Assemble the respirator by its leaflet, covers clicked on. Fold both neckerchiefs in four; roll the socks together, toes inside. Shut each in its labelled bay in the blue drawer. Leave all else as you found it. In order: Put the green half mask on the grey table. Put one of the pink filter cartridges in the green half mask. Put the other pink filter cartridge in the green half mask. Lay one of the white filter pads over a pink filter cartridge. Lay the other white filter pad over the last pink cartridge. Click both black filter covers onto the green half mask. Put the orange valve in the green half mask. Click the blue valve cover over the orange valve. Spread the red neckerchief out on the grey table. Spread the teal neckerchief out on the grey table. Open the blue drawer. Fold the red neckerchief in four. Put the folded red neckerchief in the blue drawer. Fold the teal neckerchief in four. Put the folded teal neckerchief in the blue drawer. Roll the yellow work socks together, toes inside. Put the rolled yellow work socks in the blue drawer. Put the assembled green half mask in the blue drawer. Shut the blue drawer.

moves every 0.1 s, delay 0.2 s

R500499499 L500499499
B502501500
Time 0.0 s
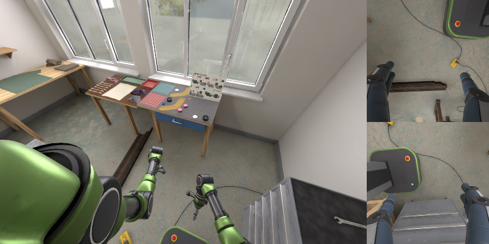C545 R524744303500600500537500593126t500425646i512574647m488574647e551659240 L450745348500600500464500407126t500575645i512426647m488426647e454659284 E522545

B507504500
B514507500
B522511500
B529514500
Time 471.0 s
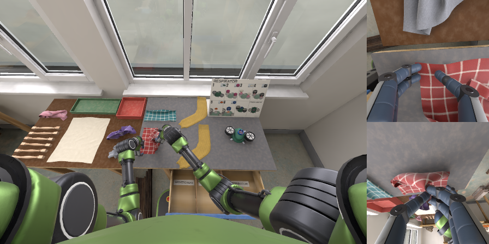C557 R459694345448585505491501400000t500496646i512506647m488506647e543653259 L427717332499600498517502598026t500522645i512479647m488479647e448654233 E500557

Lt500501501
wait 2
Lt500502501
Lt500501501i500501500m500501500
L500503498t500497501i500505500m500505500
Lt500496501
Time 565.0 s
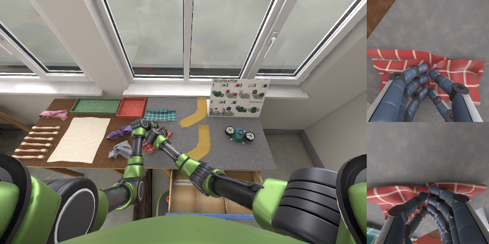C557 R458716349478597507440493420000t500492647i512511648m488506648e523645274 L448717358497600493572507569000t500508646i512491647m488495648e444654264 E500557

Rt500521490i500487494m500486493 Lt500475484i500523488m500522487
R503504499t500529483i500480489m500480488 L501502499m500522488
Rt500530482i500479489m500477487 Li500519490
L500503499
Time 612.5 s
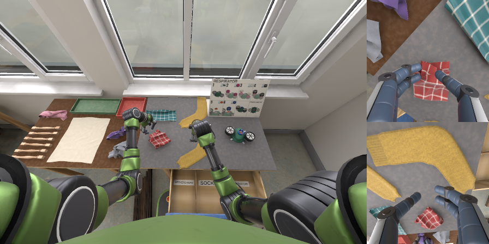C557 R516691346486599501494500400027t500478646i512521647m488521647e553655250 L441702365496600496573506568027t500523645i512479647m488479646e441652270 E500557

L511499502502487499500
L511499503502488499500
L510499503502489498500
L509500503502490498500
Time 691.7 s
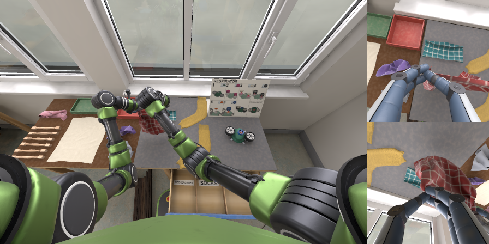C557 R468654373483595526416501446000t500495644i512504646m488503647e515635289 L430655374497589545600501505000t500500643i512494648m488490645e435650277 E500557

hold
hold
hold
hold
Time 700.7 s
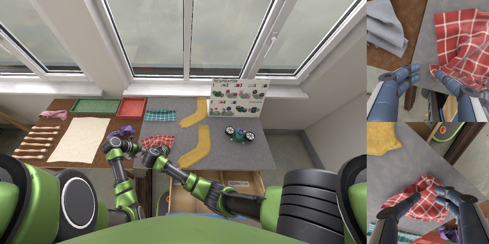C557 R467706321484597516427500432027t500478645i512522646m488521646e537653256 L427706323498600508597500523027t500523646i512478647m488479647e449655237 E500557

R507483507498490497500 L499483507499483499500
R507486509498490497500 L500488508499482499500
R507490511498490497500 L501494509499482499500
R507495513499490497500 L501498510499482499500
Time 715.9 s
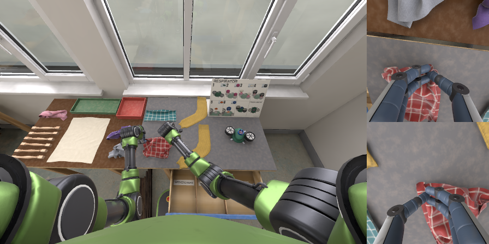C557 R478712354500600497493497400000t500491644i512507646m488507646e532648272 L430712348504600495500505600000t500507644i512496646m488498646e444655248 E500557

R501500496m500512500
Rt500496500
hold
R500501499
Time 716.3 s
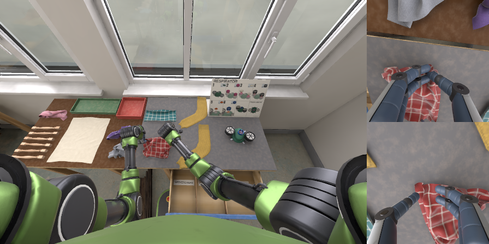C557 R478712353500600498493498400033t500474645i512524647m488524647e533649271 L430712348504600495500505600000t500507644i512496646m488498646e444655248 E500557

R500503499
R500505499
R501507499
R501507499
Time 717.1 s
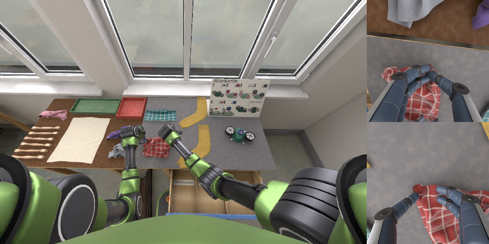C557 R478716353500600498493498400034t500474646i512525647m488525647e533649271 L430712348504600495500505600000t500507644i512496646m488498646e444655248 E500557

hold
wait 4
R501501499
R501503499
R501505499
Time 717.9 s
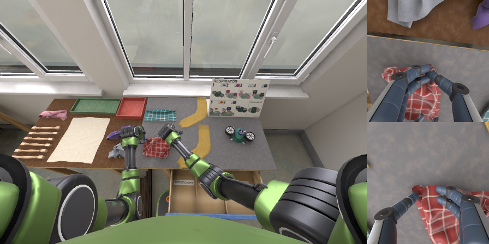C557 R478716353500600498493498400034t500474646i512525647m488525647e533648271 L430712348504600495500505600000t500507644i512496646m488498646e444655248 E500557

R500505499
R500505498
hold
R501504498
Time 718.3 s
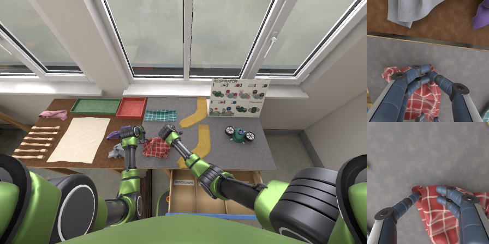C557 R478717354500600498493498400033t500475645i512525647m488525647e532648272 L430712348504600496500504600000t500507644i512496646m488498646e444655248 E500557

R501503498
hold
hold
Rt500499501i500499500
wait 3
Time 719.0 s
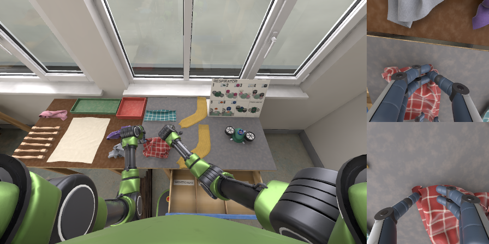C557 R478717354500600499493499400033t500475645i512524646m488525647e532648272 L430712348504600496500504600000t500507644i512496646m488498646e444655248 E500557

hold
hold
hold
hold
Rt500498501
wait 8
Rt500498501
hold
hold
hold
hold
Rt500497501
hold
hold
hold
hold
hold
Ri500501500
hold
hold
Rt500498501i500499500m500499500
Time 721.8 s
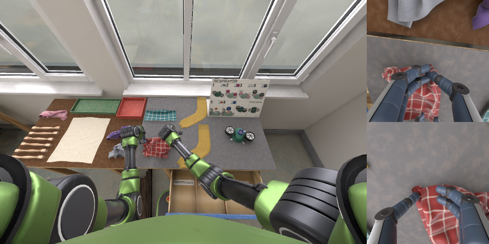C557 R478717354500600499493499400033t500475645i512524646m488525647e532648272 L430712348504600496500504600000t500507644i512496646m488498646e444655248 E500557

Rt500504500i500495500m500495500
Rt500505500
Ri500495500m500495500
Rt500505500i500495500m500495500
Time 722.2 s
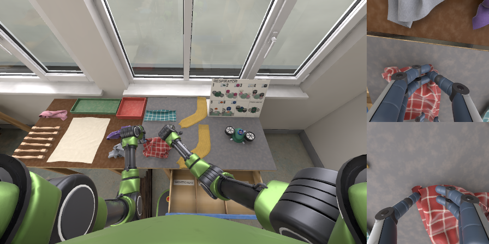C557 R478717354500600499493499400028t500477645i512521646m488521647e532648272 L430712348504600496500505600000t500507644i512496646m488498646e444655248 E500557

R501504497t500504500i500495500m500495500
Rt500504500i500495500m500495500
Rt500504500i500495500m500495500
Rt500504500i500495500m500495500
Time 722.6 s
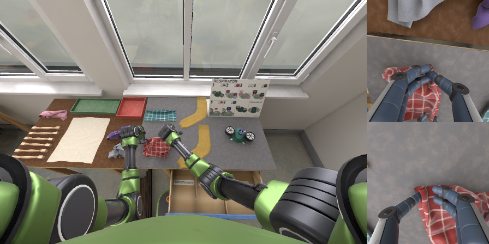C557 R478717354500600499493499400017t500482645i512516646m488516647e532648272 L430712348504600496500504600000t500507644i512496646m488498646e444655248 E500557

Ri500496500m500495500
Rt500503501i500496500m500495500
Rt500503501i500496500m500495500
Rt500503501i500496500m500495500
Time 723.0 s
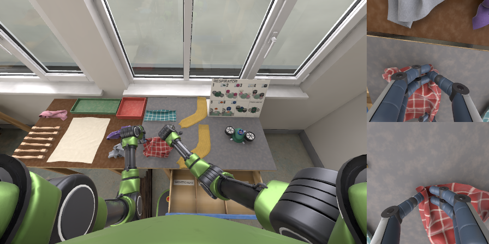C557 R478717354500600499493498400008t500486645i512511646m488510646e532648272 L430712348504600496500505600000t500507644i512496646m488498646e444655248 E500557

Rt500504500i500496500m500495500
Rt500504500i500495500m500495500
Rt500499500i500495500m500495500
R502503498i500494500m500494500
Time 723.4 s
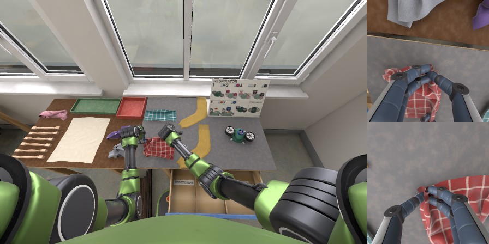C557 R478717354500600499493499400001t500489646i512507647m488505647e532648272 L430712348504600496500504600000t500507644i512496646m488498646e444655248 E500557

R502504498i500494499
Rt500508497i500495497m500495497
Rt500518492i500489493m500489493
R501503499t500526486i500483490m500483489
R501502498t500524486i500483490m500481489
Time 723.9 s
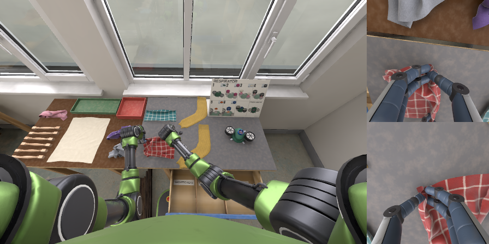C557 R478717354500600498493498400000t500490644i512503645m488502646e532648272 L430712348504600495500505600000t500507644i512496646m488498646e444655249 E500557

R501502498t500523487i500483491
R501503498
Rm500482490
R501504498
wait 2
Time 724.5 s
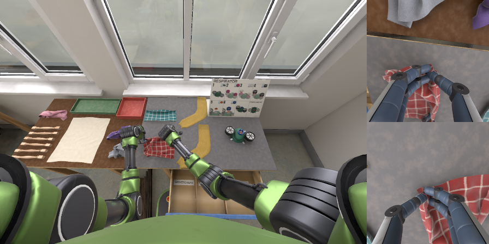C557 R478717354500600498493498400000t500492644i512502645m488502645e532648272 L430712348504600496500504600000t500507644i512496646m488498646e444655248 E500557

hold
hold
hold
R502503498
hold
hold
R501504498
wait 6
R501502498
R501499498
R501495498
R501491498
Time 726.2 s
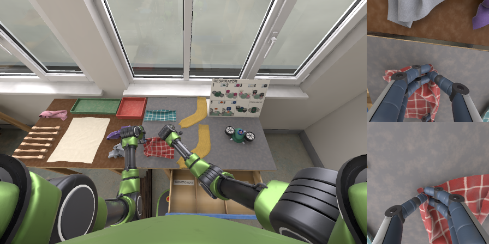C557 R478717354500600498493498400000t500492644i512502645m488502645e532648272 L430712348504600496500505600000t500507644i512496646m488498646e444655248 E500557

R501487499
R501486499
R501489499
R501492500
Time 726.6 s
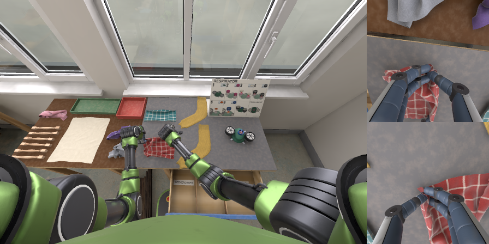C557 R478714354500600498493498400000t500492643i512501645m488502646e532649272 L430712349504600495500505600000t500507644i512496646m488498646e444655249 E500557

R501495499
hold
hold
hold
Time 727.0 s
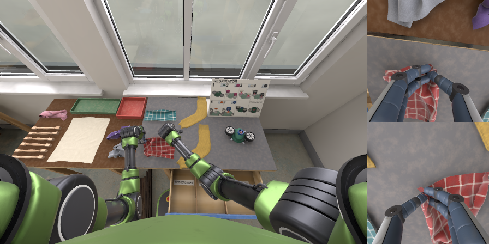C557 R478712353500600498493498400000t500492643i512501645m488502646e533649271 L430712348504600495500505600000t500507644i512496646m488498646e444655248 E500557

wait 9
R501494500 L500493501501501500500
R501487500500499500500 L500486503501503501500
R501480501501498500500 L499478505502505501500
R501475501501497500500 L499473506502506501500
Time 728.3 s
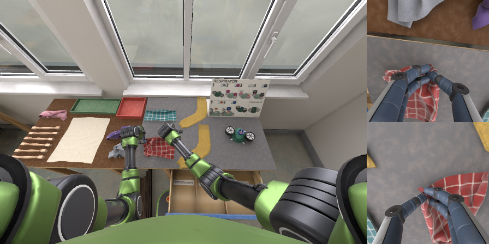C557 R478711353500600498493498400000t500492643i512501645m488502646e533649271 L430711348504600496500504600000t500507644i512496646m488498646e444655248 E500557

R502471503 L498470507502507501500
R501469504501497500500 L499467509502507501500
R501468506 L498467511501506502500
R501469508500498500500 L498467513501505501500
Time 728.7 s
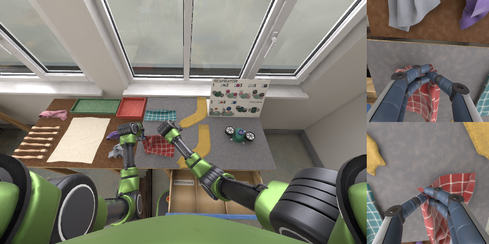C557 R479703354500600499496499400000t500492643i512501645m488502646e533649271 L429702351502600498508502600000t500507644i512496646m488498646e444655250 E500557

R502469510500498500500 L499467514501505501500
R502470510 L499468514501504501500
R501470512 L499468515501503501500
R501471513500499500500 L499468517
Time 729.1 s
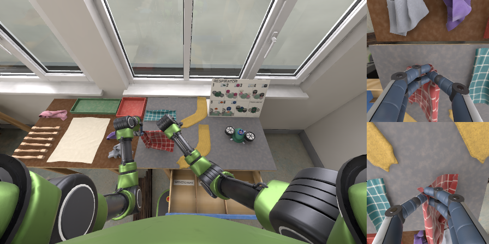C557 R479692357500600499499499400000t500492643i512501645m488502646e532648274 L429691356501600499514501599000t500507644i512497646m488498646e443655257 E500557

R501471515 L499469518500502500500
R501472516501499500500 L499470519
R501473517 L500471519
R501473517 L500471520
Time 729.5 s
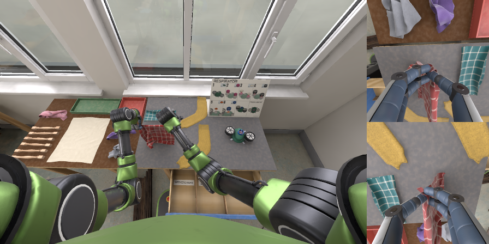C557 R479682362500600500500500400000t500492643i512501645m488502646e530645278 L428681362500600500516500599000t500507644i512497646m488498646e441653265 E500557

R501473517 L500470520
R502473517 L500470520
R502473518 L500471519
R501473518 L499471519
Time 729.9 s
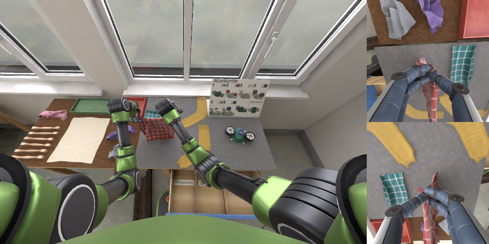C557 R479674369500600500500500400000t500492643i512501645m488502646e527642285 L428671370500600500517500598000t500507644i512497646m488498646e439650276 E500557

R501475516 L499473518
R501478514 L500476516
R502482511 L500480513
R502486508 L500484509
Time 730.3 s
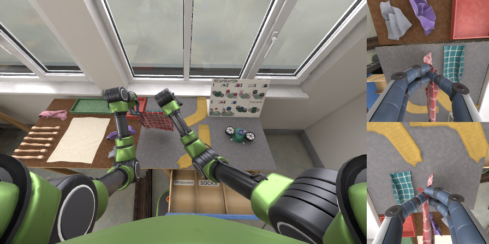C557 R479665376500600500500500400000t500492643i512501645m488502646e524638291 L427662377500600500517500598000t500507644i512496646m488498646e437647285 E500557

R502491504 L500490505
hold
R501498500
hold
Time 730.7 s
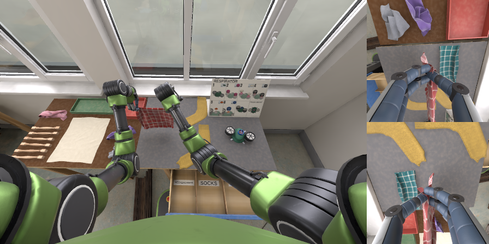C557 R479661378500600500500500400000t500492643i512501645m488502646e523636293 L427657380500600500517500598000t500507644i512496646m488498646e437645289 E500557

hold
hold
hold
hold
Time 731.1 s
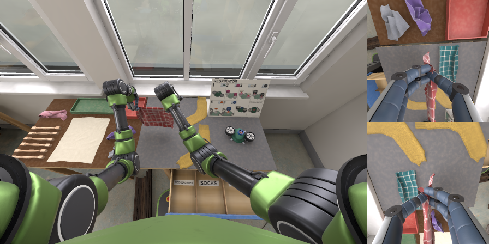C557 R479661379500600500500500400000t500492643i512501645m488502646e523636293 L427657380500600500517500598000t500507644i512496646m488498646e437645289 E500557

hold
hold
hold
hold
hold
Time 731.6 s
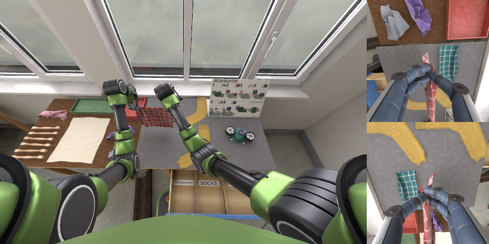C557 R479661379500600500500500400000t500492643i512501645m488502646e523636293 L427657380500600500517500598000t500507644i512497646m488498646e437645289 E500557

hold
hold
hold
hold
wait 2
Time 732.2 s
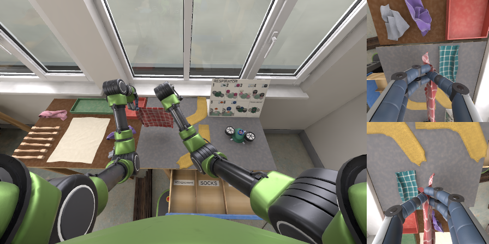C557 R479661379500600500500500400000t500492643i512501645m488502646e523636293 L427657380500600500517500598000t500507644i512497646m488498646e437645289 E500557

hold
hold
hold
hold
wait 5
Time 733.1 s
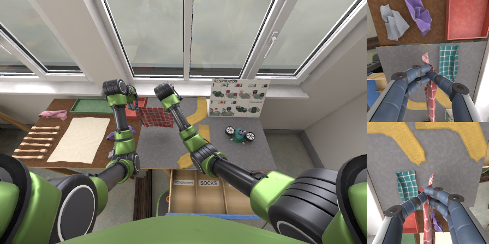C557 R479661379500600500500500400000t500492643i512501645m488502646e523636293 L427657380500600500517500598000t500507644i512497646m488498646e437645289 E500557

hold
hold
hold
hold
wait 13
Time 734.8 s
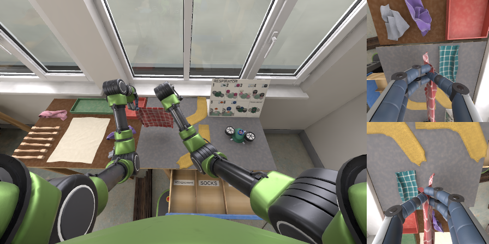C557 R479661379500600500500500400000t500492643i512501645m488502646e523636293 L427657380500600500517500598000t500507644i512497646m488498646e437645289 E500557

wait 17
R502502502 L502502503
R502506505499500500500 L503506506
R503511509 L503511510500500501500
R504515509 L503515510
R504518503499500500500 L503517503499500501500
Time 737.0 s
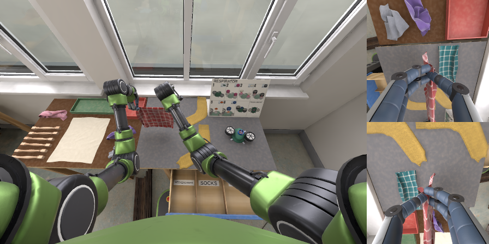C557 R479662380500600500500500400000t500492643i512501645m488502646e523635294 L427658382500600500517500598000t500507644i512497646m488498646e437644290 E500557

R503518494 L502517494
R502516484499500500500 L502515484
R501513478 L501513478499500500500
R501511475499500500500 L501511475
